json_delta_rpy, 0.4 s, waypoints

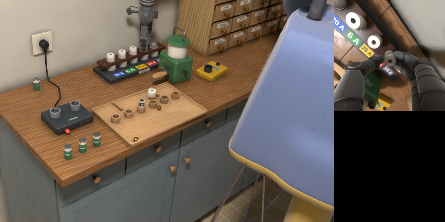R 782 -224 956, 0 1 -100, 51 -86 0, 23, tips 0 -24 177, 15 21 178, -15 21 178. Camera -201 1221 1817, 41 -71 -57, -83 -55 9

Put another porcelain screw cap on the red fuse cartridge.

{"arm": {"position": {"x": 0.2, "y": 0.0, "z": -0.2}, "rotation": {"roll": 0.0, "pitch": 0.1, "yaw": -4.0}, "grip": 0.06, "thumb": {"thumb_x": 0.0, "thumb_y": 14.7, "thumb_z": -5.6}, "index": {"index_x": 0.0, "index_y": -10.4, "index_z": -3.8}, "middle": {"middle_x": 0.0, "middle_y": -10.5, "middle_z": -3.4}}}
